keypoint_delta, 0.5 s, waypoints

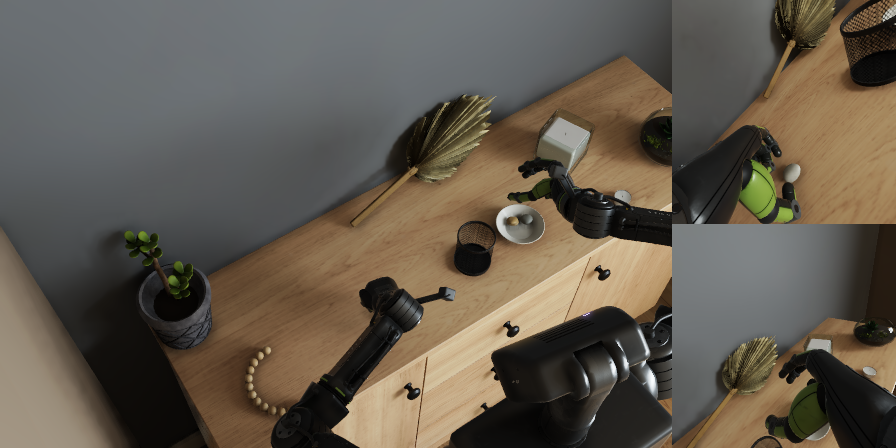R 328 1342 1026, -68 64 35, 46 1 89, 54, tips 15 12 124, 24 81 125, 6 81 125, -10 40 66, -21 39 59. L 60 1550 851, 0 100 0, 31 0 -95, 24, tips 17 -20 106, 17 -74 107, 6 -44 75, -10 -41 66, -22 -39 59. Camera 2373, -3 82 57, 100 3 0

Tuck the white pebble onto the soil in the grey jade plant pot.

R500500500502500504498500496t500500500i500500500m500500500r500500500l501501500 L498522499499500506502500496t500499501i501502500m500500500r500500501l500500500
